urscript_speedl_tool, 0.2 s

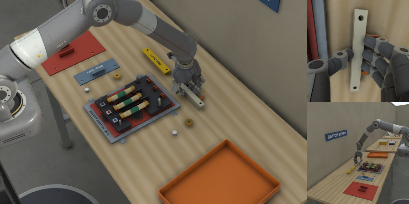R 83 1400 1289, 5 98 16, 81 -14 58, 16, tips 0 -21 176, 30 19 178, 0 19 178, -30 18 177. Base. Camera 2293, -3 75 66, 100 4 0

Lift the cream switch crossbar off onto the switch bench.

speedl(in_tool([0.000, 0.002, -0.004, 0.00, 0.00, 0.00]), a=5)
rq_move(226)
set_thumb([0.000, -0.121, 0.049])
set_index([0.000, 0.080, 0.026])
set_middle([0.000, 0.073, 0.022])
set_ring([0.000, 0.065, 0.023])
set_base([0.000, 0.000, 0.00])
